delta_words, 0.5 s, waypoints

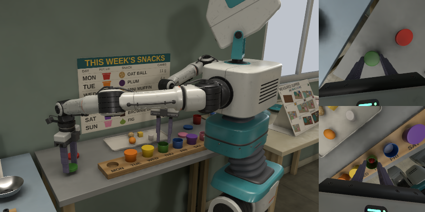R 32 552 1233, -2 99 -12, 98 0 -20, 41. L -364 603 1056, 0 100 0, 20 0 98, 58. Base. Camera 633, 1 30 95, 100 -2 0

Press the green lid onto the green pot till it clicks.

R right 30 up 10 away 60 tipaway 1 ccw 7 open 34 L right 80 up 50 away 40 tipnear 1 cw 6 tipright 3 close 10 B499500500
